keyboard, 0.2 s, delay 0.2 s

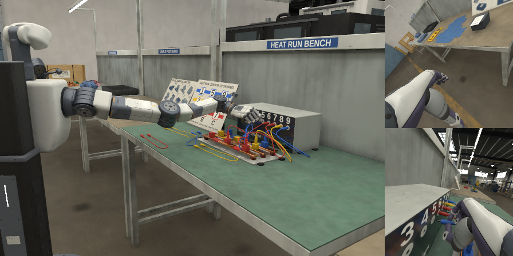R 321 323 1432, 68 73 -6, 43 -47 -77, 1, tips 17 35 106, 19 57 108, 7 44 66, -10 42 59, -21 40 54. L -796 249 1704, 0 100 0, 3 0 -100, 96, tips 15 12 123, 21 -106 124, 4 -106 125, -13 -107 122, -28 -104 102. Base. Camera 1252, 0 23 97, 100 0 0

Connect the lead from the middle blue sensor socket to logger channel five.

R> d1 r1 w1 x1 index 0 -1 -1 middle 0 0 -1 little -1 0 -1
